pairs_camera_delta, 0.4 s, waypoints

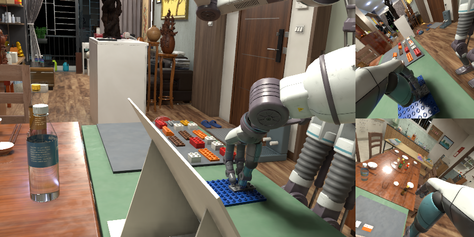R -88 -435 1209, -5 97 25, -98 0 -19, 119, tips 21 -14 152, 30 130 154, 6 130 155. L 160 154 889, -5 97 25, 34 25 -91, 8, tips 21 -44 153, 34 -73 154, 9 -73 154. Camera 398, 5 -97 -25

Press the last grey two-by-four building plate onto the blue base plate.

R: position x=+0 y=+1 z=+1 rotation rx=+0.0 ry=+0.0 rz=-0.1 | L: position x=-2 y=-18 z=+6 rotation rx=-0.1 ry=+0.5 rz=+0.1 grip=+4 thumb thumb_x=+0 thumb_y=+3 thumb_z=+0 index index_x=+0 index_y=-2 index_z=+0 middle middle_x=+0 middle_y=+0 middle_z=+0
